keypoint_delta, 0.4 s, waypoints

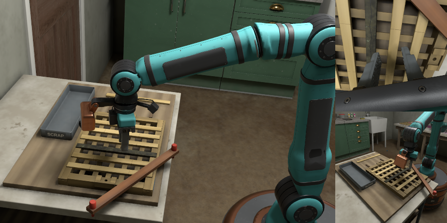R -73 760 1038, 0 100 0, 24 0 -97, 36. Camera 1621, 4 52 85, 100 -8 0

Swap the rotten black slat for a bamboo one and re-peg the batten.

R475517544516501499481501505
